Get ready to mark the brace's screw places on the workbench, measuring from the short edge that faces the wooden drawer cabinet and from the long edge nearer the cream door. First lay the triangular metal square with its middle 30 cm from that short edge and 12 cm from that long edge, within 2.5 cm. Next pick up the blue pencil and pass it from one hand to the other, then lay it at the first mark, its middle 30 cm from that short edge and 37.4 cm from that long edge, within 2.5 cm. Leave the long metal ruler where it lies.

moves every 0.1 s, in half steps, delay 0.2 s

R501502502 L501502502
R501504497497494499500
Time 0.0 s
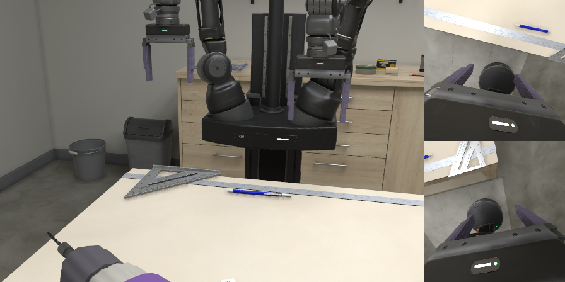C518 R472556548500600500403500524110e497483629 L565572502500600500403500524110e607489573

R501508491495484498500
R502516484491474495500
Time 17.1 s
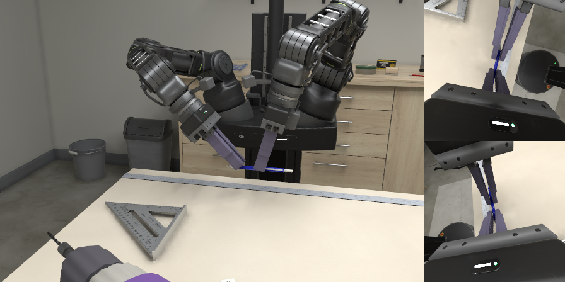C518 R518590474567572483475500403008e455543568 L528591471475597506524500597008e589516539

hold
L502500504500500500520
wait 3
L501502502
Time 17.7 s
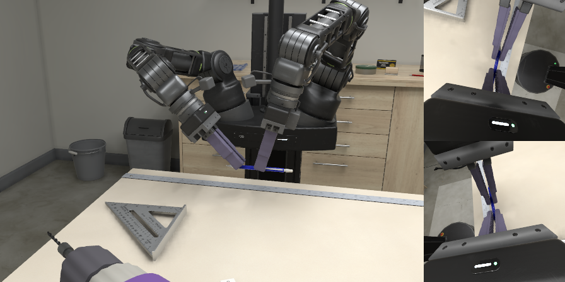C518 R518590474568572483476500403008e455543568 L528591472475597506524500597008e589516539

L501502502
hold
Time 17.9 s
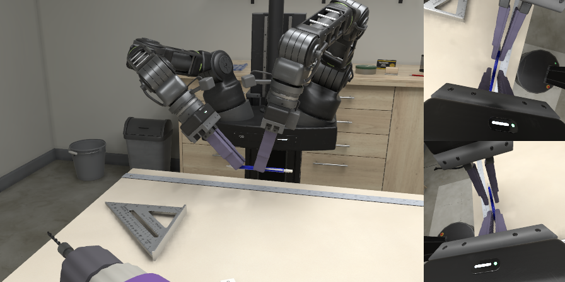C518 R518590474567572483475500403008e455543568 L528591472475597506524500597023e589516539

hold
L505494502
L514482503
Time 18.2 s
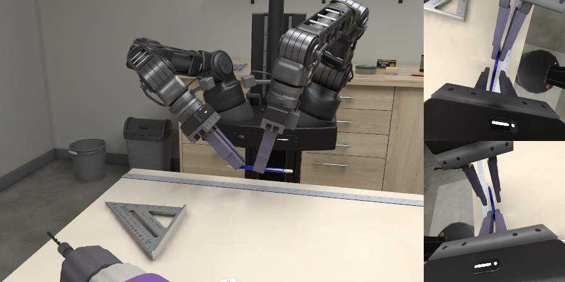C518 R518590474567572483475500403008e455543568 L528591472475597506524500597028e589516539

R503502497500504500500 L528468505500500500540
R503502486500514500500 L543460510500500500540
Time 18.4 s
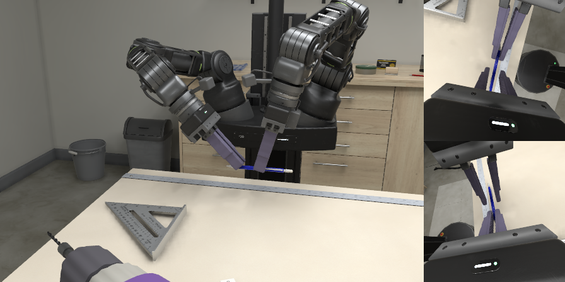C518 R518590474567572483475500403008e455543568 L529590471475597506524500597028e589516539

R504504472498526501500 L561464520500500500540
R504506457498534501500 L575472529500500500540
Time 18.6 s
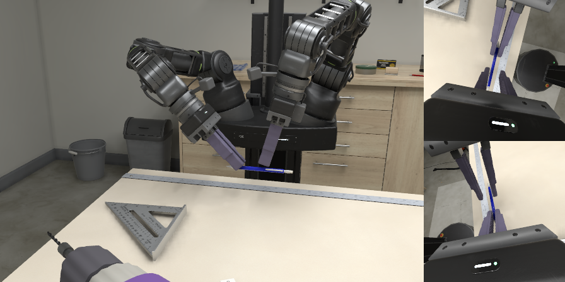C518 R518590473567572482473500404008e455543568 L532586472475597506524500597028e591514540

R506506443500536500500 L582476535500500500540
R507508430500538500500 L583480537
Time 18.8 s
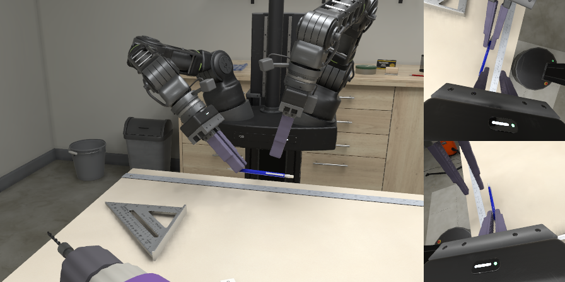C518 R518591470565572476466500406008e454541569 L537583473475597506524500597030e596510543

R506510421498538501500 L583482537
R506510421498538501500 L584482538
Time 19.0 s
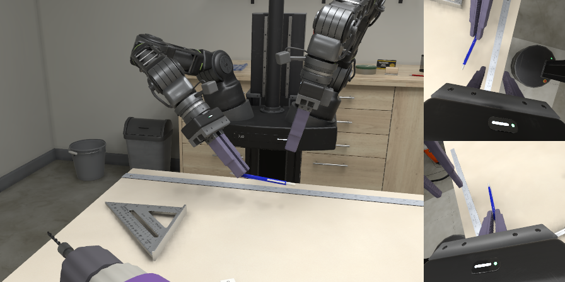C518 R519592462560572466450501413008e456540568 L548579478474597506524501597053e602505548

R506510421498540501500 L578482536
R506508421498540501500 L567486530
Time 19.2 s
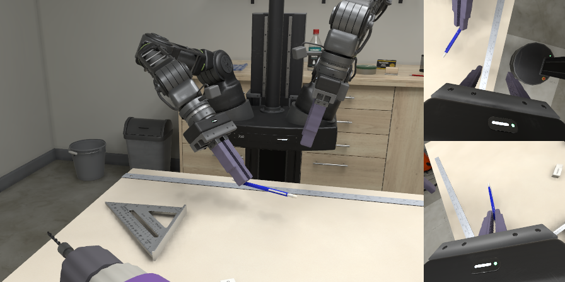C518 R520593453555572458439501421008e460539565 L557577482474596506524501597070e608501553

R504508422498538501500 L551490524
R502512428498538501500 L536492519
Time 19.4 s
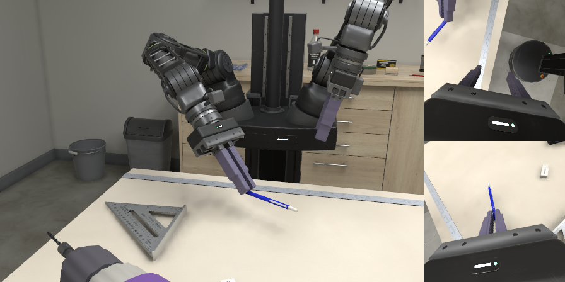C518 R521594444548572450428501431008e466539561 L566575485474596505524501597070e613498558

R501516436498540501500 L523496512
R500524450499540503500 L509498507
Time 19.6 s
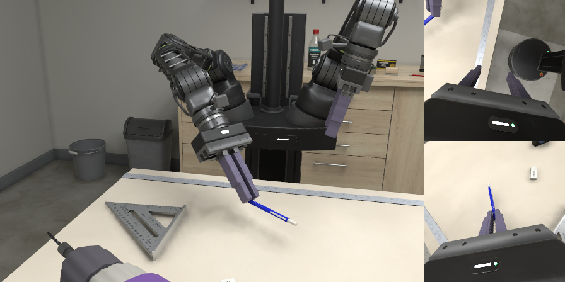C518 R521595436541572444419500442008e473540558 L571574487474596506524501597070e616496562

R499530466499536503500
R496532480498530501500
